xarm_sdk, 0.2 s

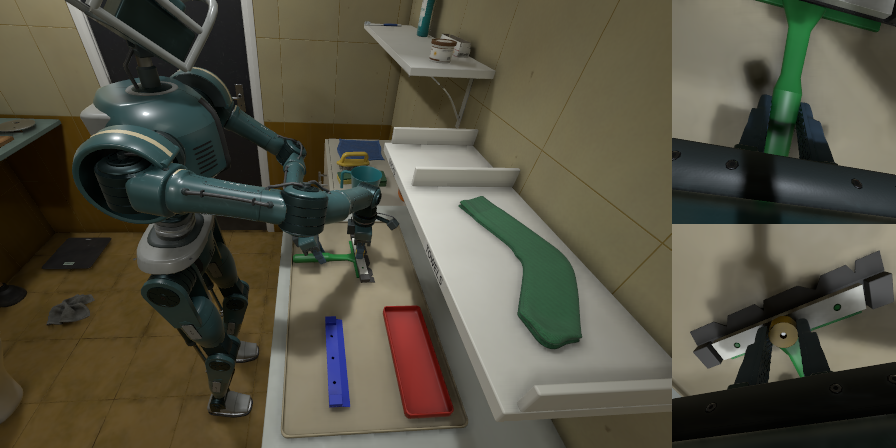R 524 -48 37, 0 0 -100, -13 -99 0, 27. L 405 -54 23, 41 2 -91, 4 -100 -1, 26. Base. Camera 368 -728 704, 9 77 -63, 100 -7 5
right.set_servo_cartesian([523.8, -47.7, 37.1, 179.9, -0.2, -7.3])
right.set_gripper_position(206)
left.set_servo_cartesian([405.2, -53.5, 23.4, -179.5, -24.2, 1.9])
left.set_gripper_position(204)
base.move(0.0, 0.0, 0.0)

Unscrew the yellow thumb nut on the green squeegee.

right.set_servo_cartesian([524.7, -46.8, 37.1, 179.5, 0.1, 20.7])
right.set_gripper_position(4)
left.set_servo_cartesian([404.4, -53.7, 23.2, -179.4, -24.2, 1.5])
left.set_gripper_position(0)
